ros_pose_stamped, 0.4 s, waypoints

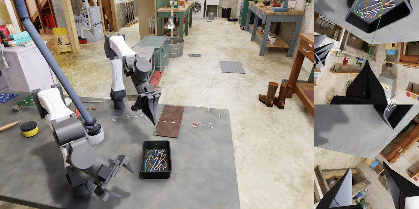R 240 -359 917, 76 -2 -65, 45 74 51, 75. L 310 -126 989, 43 -70 -57, 84 54 -4, 0. Camera 381 -802 1459, -7 86 -50, 100 6 -3
right_pose: {position: {x: 0.2397, y: -0.3590, z: 0.9173}, orientation: {x: 0.332, y: 0.844, z: 0.144, w: 0.396}}
right_gripper: {position: 0.0750}
left_pose: {position: {x: 0.3104, y: -0.1264, z: 0.9889}, orientation: {x: 0.415, y: 0.781, z: -0.237, w: 0.401}}
left_gripper: {position: 0.0000}

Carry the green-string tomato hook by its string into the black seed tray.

right_pose: {position: {x: 0.2397, y: -0.3589, z: 0.9173}, orientation: {x: 0.331, y: 0.844, z: 0.144, w: 0.395}}
left_pose: {position: {x: 0.3244, y: -0.1422, z: 0.9062}, orientation: {x: 0.430, y: 0.819, z: -0.192, w: 0.329}}
